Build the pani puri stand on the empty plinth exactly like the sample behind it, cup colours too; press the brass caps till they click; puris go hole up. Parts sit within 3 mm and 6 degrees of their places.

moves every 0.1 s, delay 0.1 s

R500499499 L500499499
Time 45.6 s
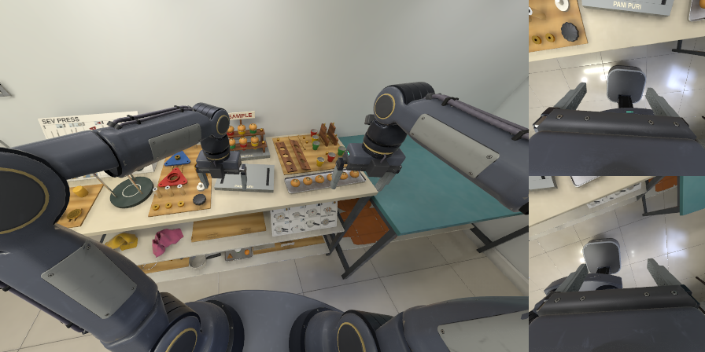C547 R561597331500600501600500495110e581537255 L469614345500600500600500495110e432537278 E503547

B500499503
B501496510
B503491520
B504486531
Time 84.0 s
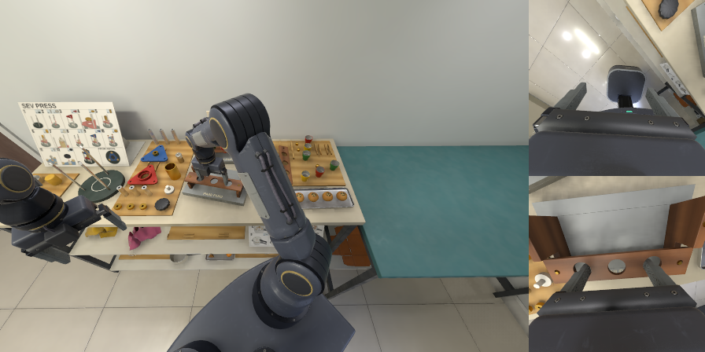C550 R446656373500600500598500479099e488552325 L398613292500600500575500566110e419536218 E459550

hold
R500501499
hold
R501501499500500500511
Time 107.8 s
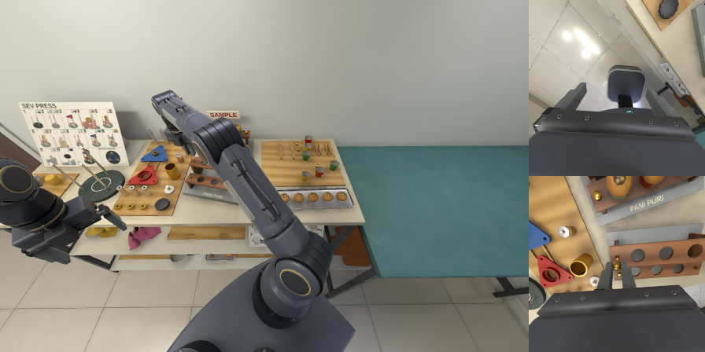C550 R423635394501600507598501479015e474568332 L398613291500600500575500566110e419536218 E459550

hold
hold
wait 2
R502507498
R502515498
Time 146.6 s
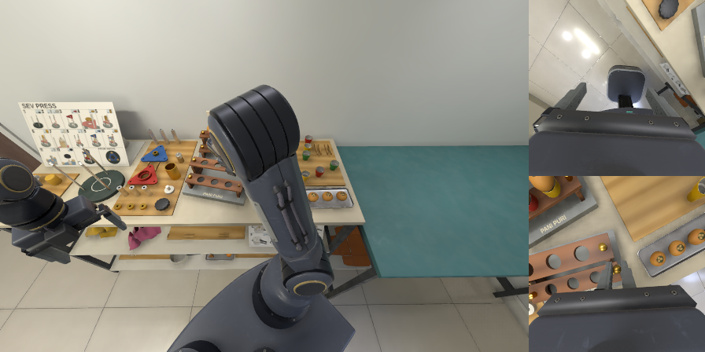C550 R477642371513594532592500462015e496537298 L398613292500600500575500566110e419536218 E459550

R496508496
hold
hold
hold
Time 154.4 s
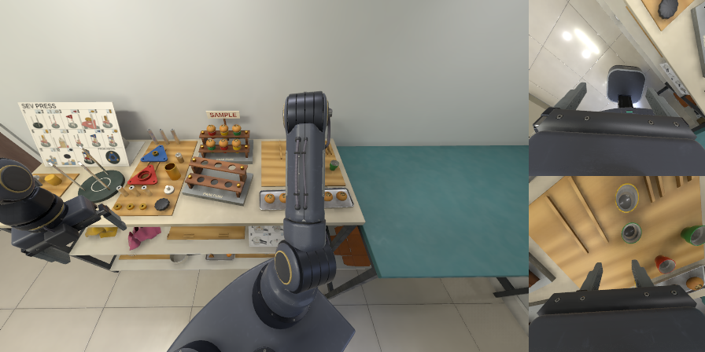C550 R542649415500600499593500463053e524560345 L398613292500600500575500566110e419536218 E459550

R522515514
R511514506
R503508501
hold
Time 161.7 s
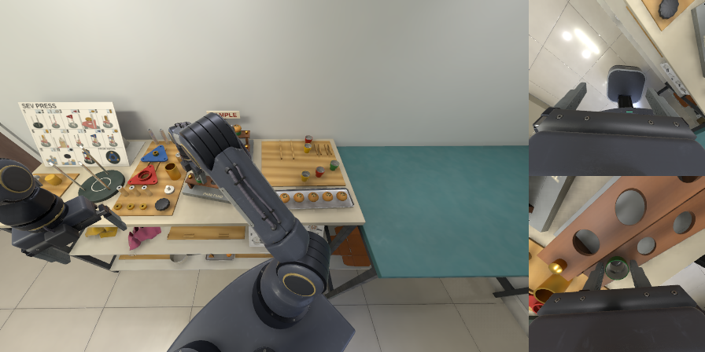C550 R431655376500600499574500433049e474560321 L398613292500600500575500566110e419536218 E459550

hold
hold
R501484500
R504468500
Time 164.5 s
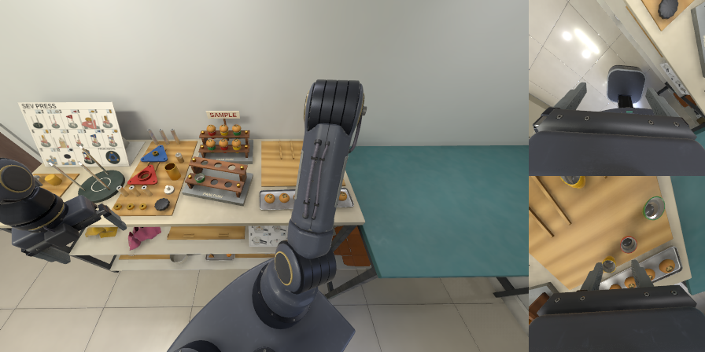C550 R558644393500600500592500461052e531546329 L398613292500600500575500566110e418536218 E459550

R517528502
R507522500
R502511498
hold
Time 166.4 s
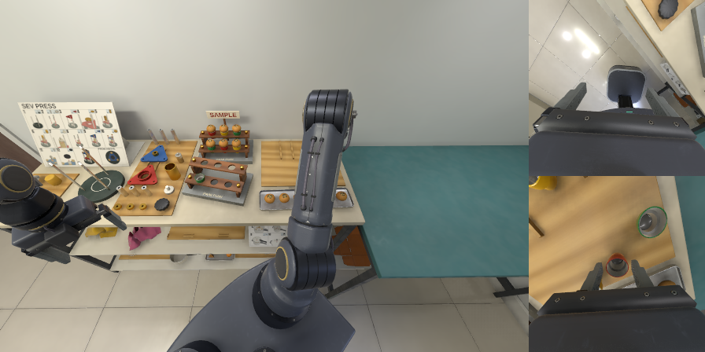C550 R564661394500600500593500463052e533555340 L398613292500600500575500566110e418536218 E459550

hold
hold
R500499498500500500486
hold
R500499499
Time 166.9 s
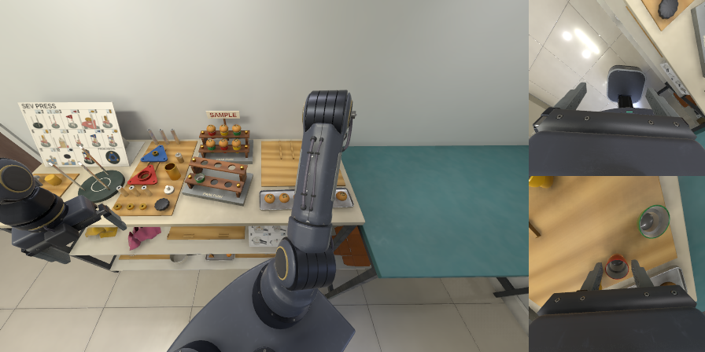C550 R564663394500600500593500463051e534556340 L398613292500600500575500566110e418536218 E459550

hold
hold
hold
R497485498
R491470497
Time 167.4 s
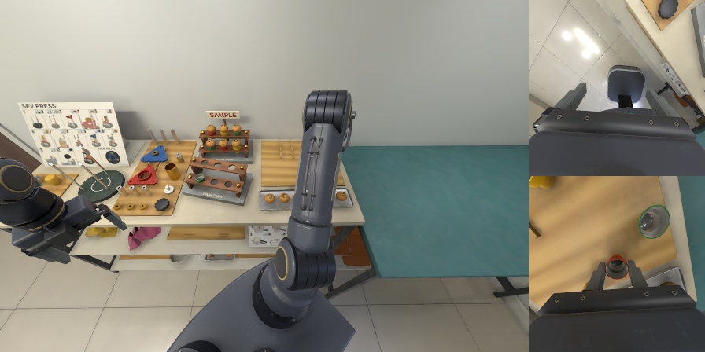C550 R564662394500600499593500463040e533554339 L398613292500600500575500566110e418536218 E459550

R478463495501499500500
R465464493501498500500e487478475
R455472491500498500500
R449481490499498500500
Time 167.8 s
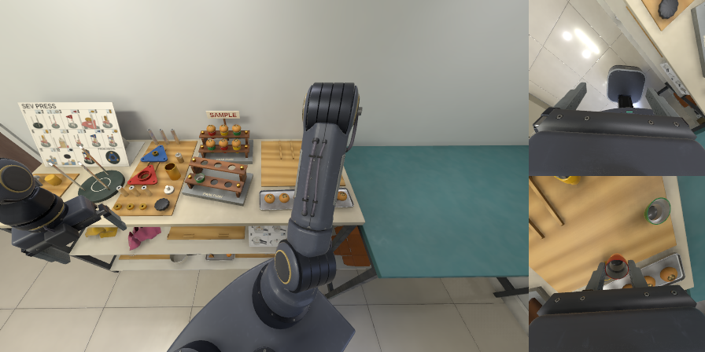C550 R555649392500600501593500464040e530547331 L398613292500600500575500566110e418536218 E459550

R447485489499498500500
R448487489500497500500
R447487489
R448487490500498500500
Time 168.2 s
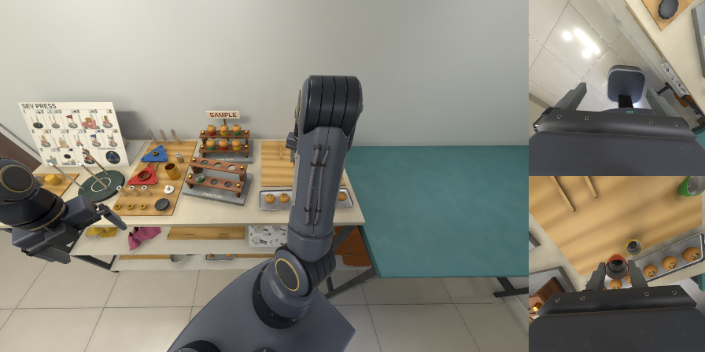C550 R529641388500600500595500468040e525540320 L398613292500600500575500566110e419536218 E459550

R447487490500498500500
R445487490500497501500
R447488489
R447488489500498500500
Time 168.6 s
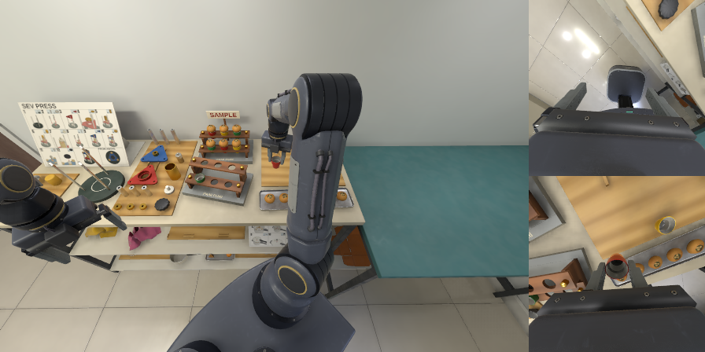C550 R509637384500600500596500470040e522539317 L398613292500600500575500566110e419536218 E459550

R448488490500497500500
R446487490
R446487489500498500500
R447487489500497500500
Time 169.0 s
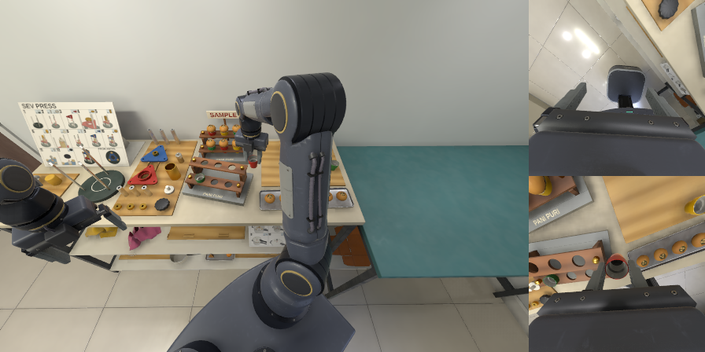C550 R486631380500600500596500473040e515538316 L398613292500600500575500566110e419536218 E459550

R448489490
R447491490500498501500
R449503490500497501500
R455517491500497500500
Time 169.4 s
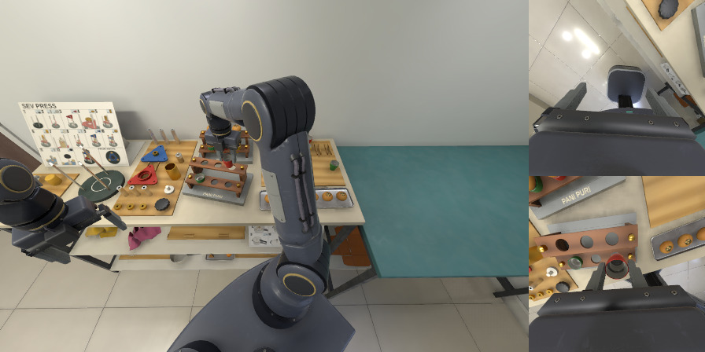C550 R462627375500600500597500477040e503540315 L398613292500600500575500566110e419536218 E459550

R467531493
R481538496
R493534498
R499524499
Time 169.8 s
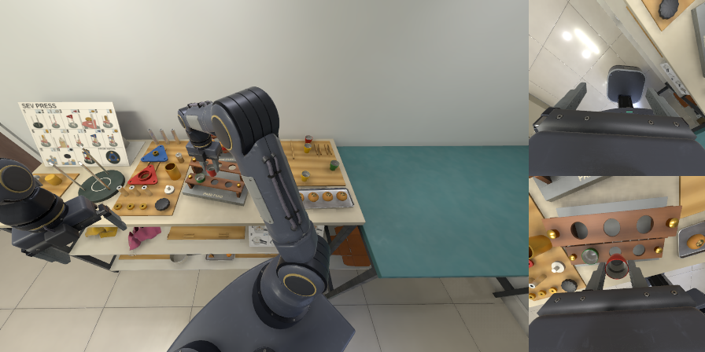C550 R447639373501600500598499480040e491546318 L398613292500600500575500566110e419536218 E459550

R501513499
hold
hold
hold
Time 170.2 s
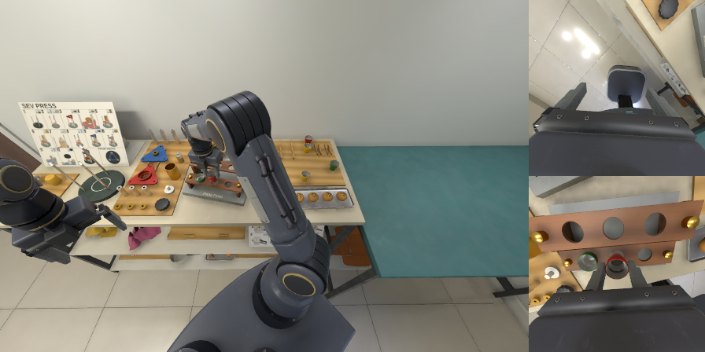C550 R446646373500600500598500479040e489548320 L398613292500600500575500566110e419536218 E459550

hold
hold
R501499500
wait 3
R501506499
R502513498499500501500
R501515499
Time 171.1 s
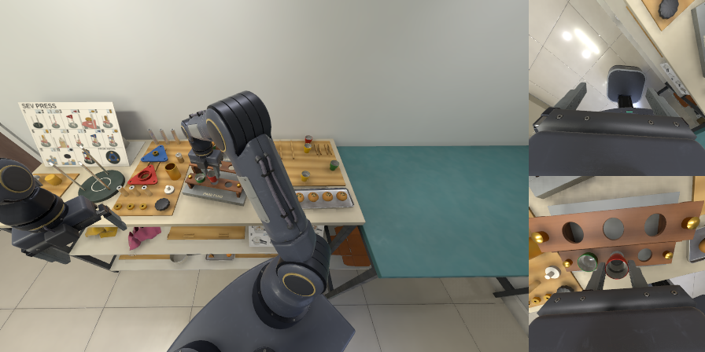C550 R446647373500600500598500479040e489549320 L398613292500600500575500566110e419536218 E459550

R501514499e492506502
R501513499
R501511499500500500509
R501505500
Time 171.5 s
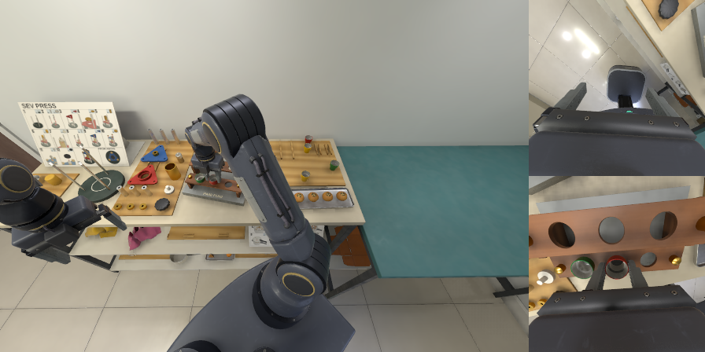C550 R446653372500600499598500479040e486551321 L398613292500600500575500566110e419536218 E459550

hold
hold
hold
hold
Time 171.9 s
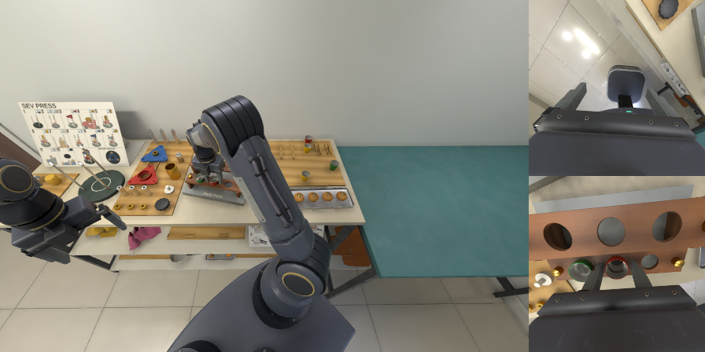C550 R447655373499600499598500479049e486551322 L398613292500600500575500566110e419536218 E459550

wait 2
R501486499
R503472499
R511462501
R523460503500501500500
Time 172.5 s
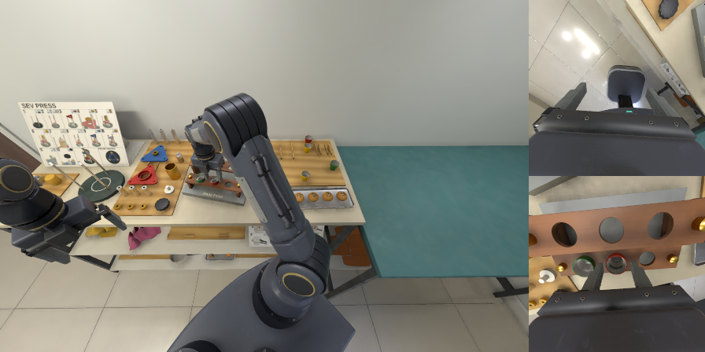C550 R447649372499600499598500480049e488549320 L398613292500600500575500566110e419536218 E459550

R537470505500502500500
R546484506500503500500
R551494507500503499500
R551500506500502499500
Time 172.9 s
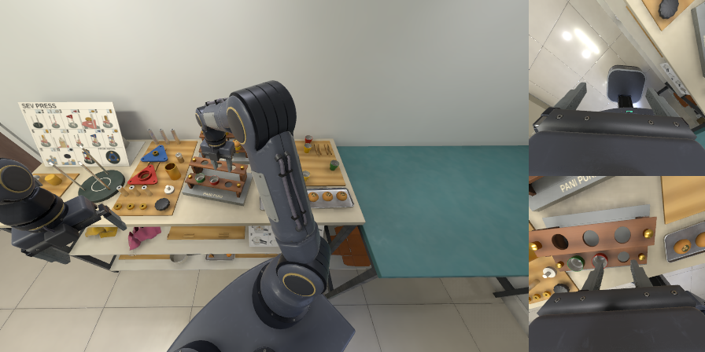C550 R461637375499600499597501477049e501542317 L398613292500600500575500566110e419536218 E459550

R553503507500503500500
R551503506500503500503
R552503506500503500500
R550502506501502500500
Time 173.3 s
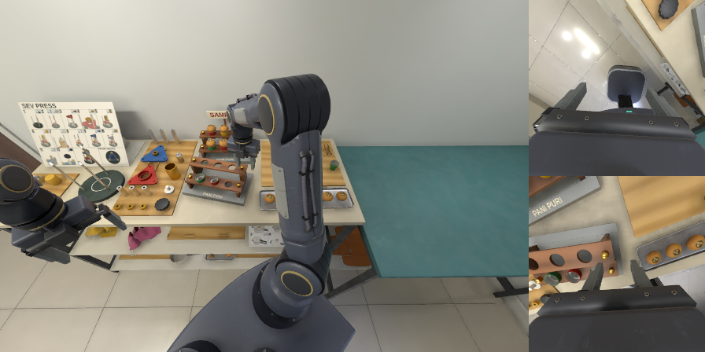C550 R484638378499600499596500473049e512539317 L398613292500600500575500566110e419536218 E459550

R552502507501502499500
R552503507500503499500
R552503507500503500500
R552503506500503500500
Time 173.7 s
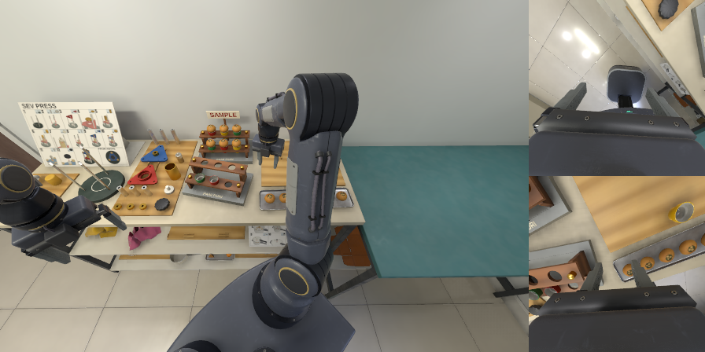C550 R506639381500600500595500469052e521539317 L398613292500600500575500566110e419536218 E459550

R552502506500502500500
R551503507500502500500
R550508506500503500500
R547515506501503499500
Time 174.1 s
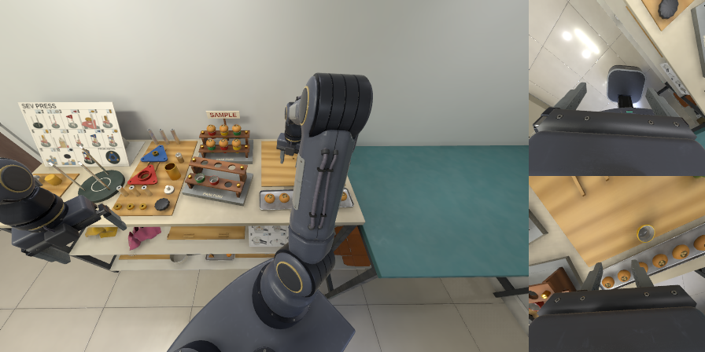C550 R529641385499600500594501466052e527540319 L398613292500600500575500566110e418536218 E459550

R537523504501502499500
R526529503
R514527501
R506520500
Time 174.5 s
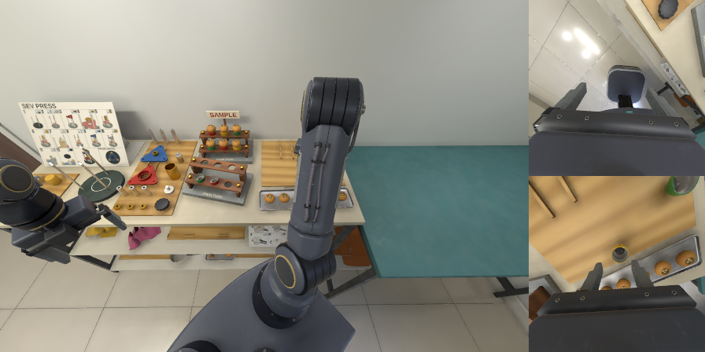C550 R545651387500600500593500463052e529544327 L398613292500600500575500566110e418536218 E459550

R502511499
hold
hold
hold
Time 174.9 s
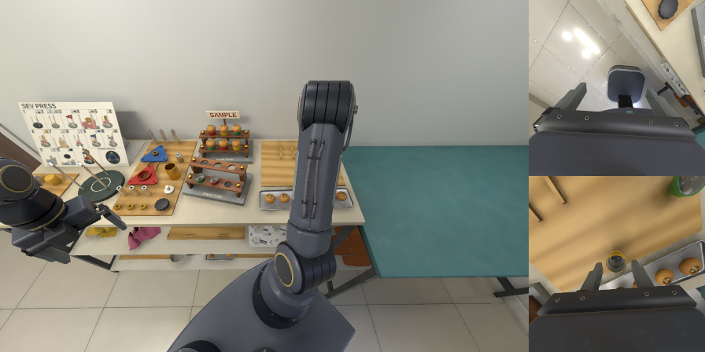C550 R547656387500600500593500463052e528547331 L398613292500600500575500566110e418536218 E459550

hold
hold
R499499498
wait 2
R500499499
hold
R500500499
R500506499
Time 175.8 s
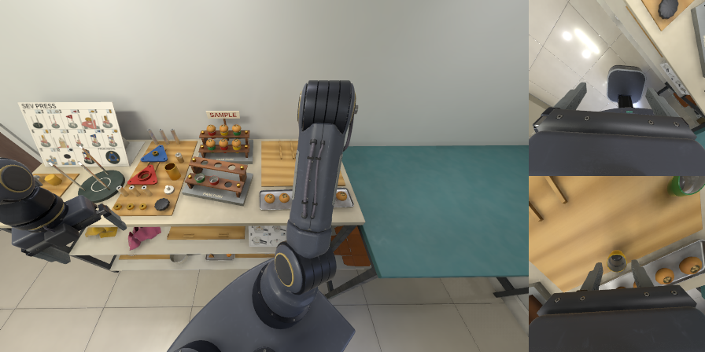C550 R546656387500600500593500463052e528547331 L398613292500600500575500566110e418536218 E459550

R500512499500501500500
R500514499
R499512499
R500506499
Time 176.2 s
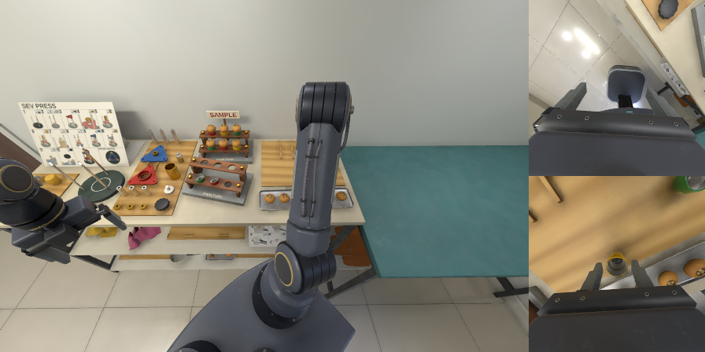C550 R546661387500600500593500462052e528549333 L398613292500600500575500566110e418536218 E459550

hold
hold
R500499499500500500485
hold
hold
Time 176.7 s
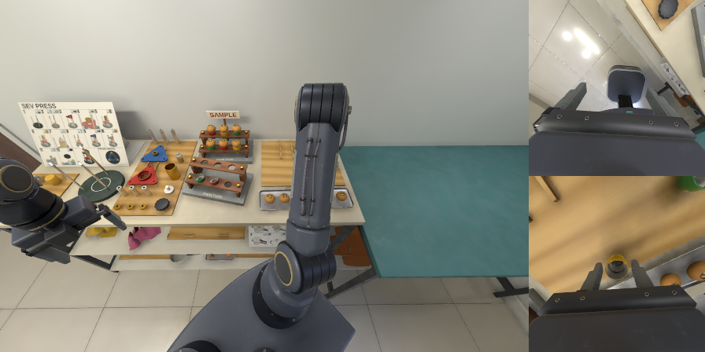C550 R546663387500600500593500462052e528549334 L398613292500600500575500566110e418536218 E459550

hold
hold
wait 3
R494487497
R486474496500501500500
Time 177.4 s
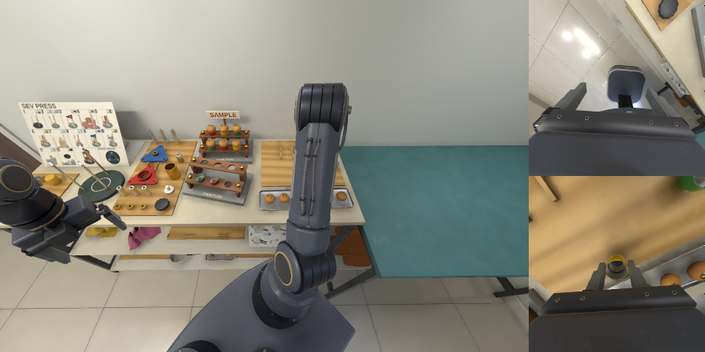C550 R546663387500600500593500462040e527549334 L398613292500600500575500566110e418536218 E459550

R473470493500503500500
R461472491500505500500e488484477
R454477490500506500500
R451481489500506500500
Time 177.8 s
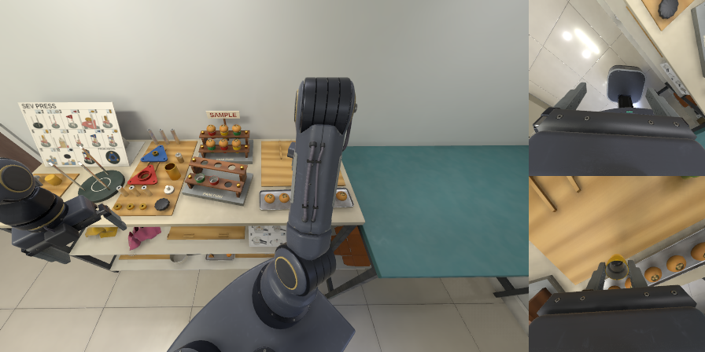C550 R535651385500600500591500458040e525543325 L398613292500600500575500566110e418536218 E459550

R449483488500506500500
R451484488500506500500
R450484489500506500500
R450484489500506500500
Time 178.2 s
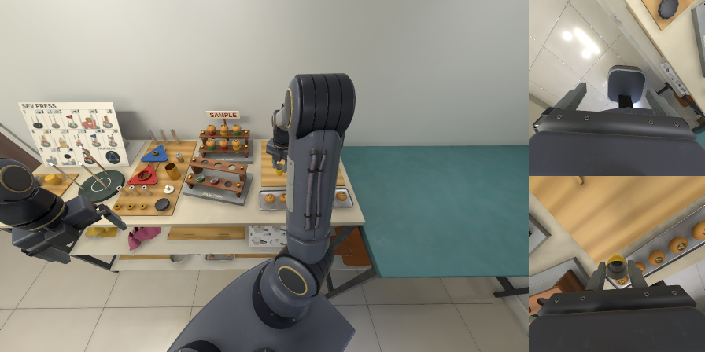C550 R513644381500600500587500450040e520539318 L398613292500600500575500566110e419536218 E459550

R450484489500506501500
R451484489500506501500
R450484489500506500500
R450485489500506500500
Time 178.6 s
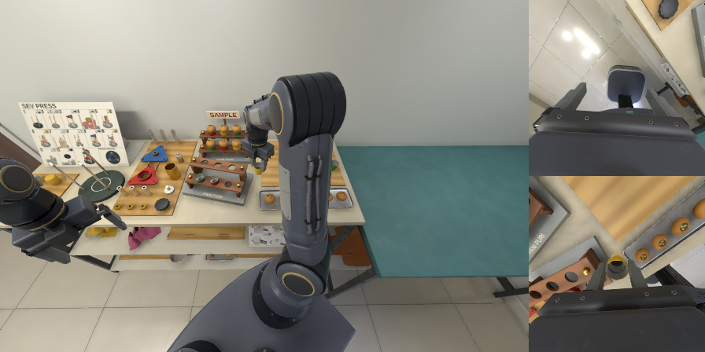C550 R491637376500600500582500442040e514537313 L398613292500600500575500566110e419536218 E459550

R449490488500506501500
R451499489500507501500
R462515492500505500500
R473528494500502500500
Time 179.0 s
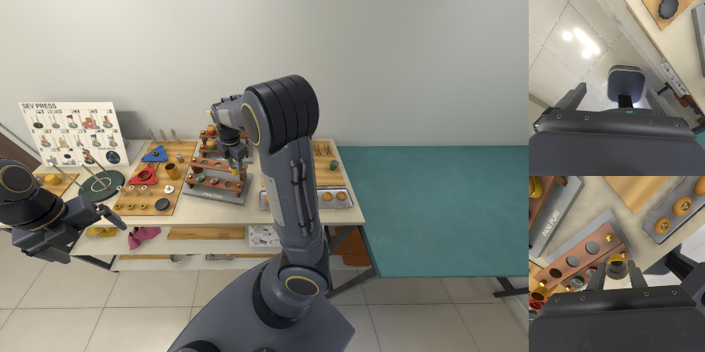C550 R467634371500600500575500434040e500540311 L398613292500600500575500566110e419536218 E459550

R487528496
R496522498
R500512499
hold
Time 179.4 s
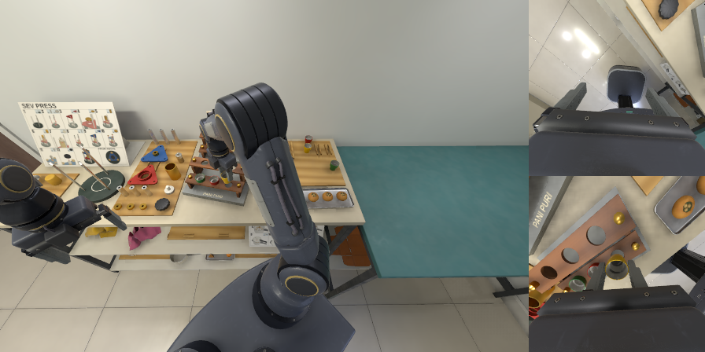C550 R462645370500600500574500433040e495543314 L398613292500600500575500566110e419536218 E459550

R501499499
hold
hold
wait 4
R502506499
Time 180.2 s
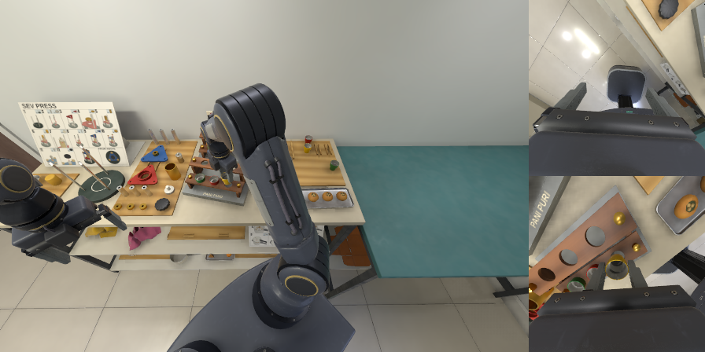C550 R461646370500600500574500433040e494543314 L398613292500600500575500566110e419536218 E459550

R503513499499500500500
R502515499
R501514500
R501512499
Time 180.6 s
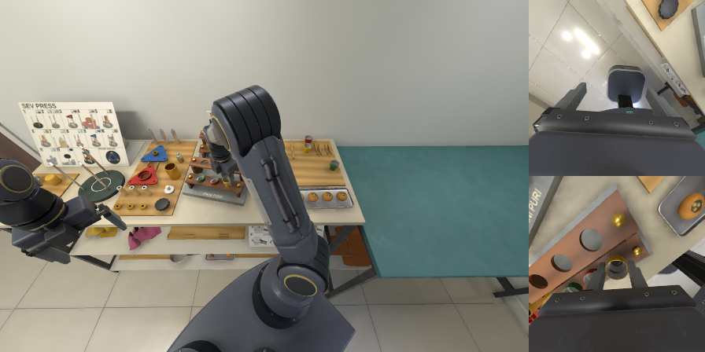C550 R462652370500600499574499433040e492545316 L398613292500600500575500566110e419536218 E459550

R501511499500500501509
R501506499
hold
hold
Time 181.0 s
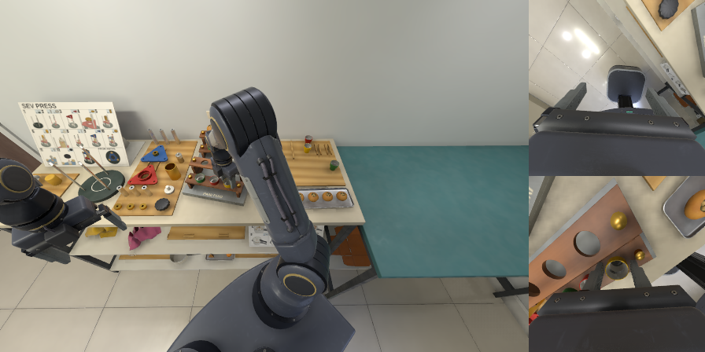C550 R462655370499600499574500433049e491546318 L398613292500600500575500566110e419536218 E459550

hold
hold
R500486499
R502471500
R509462502501500499500e514487486
